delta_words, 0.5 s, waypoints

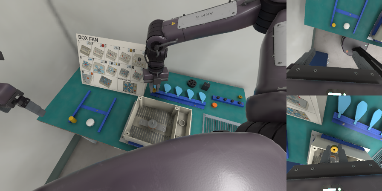R 57 511 359, 2 99 -14, 99 0 14, 20. L -380 353 166, 0 100 1, 99 0 -11, 110. Base. Camera 651, 0 85 53, 100 0 0

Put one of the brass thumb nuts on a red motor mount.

R left 29 up 1 near 59 ccw 50 close 12 L right 0 B500500500
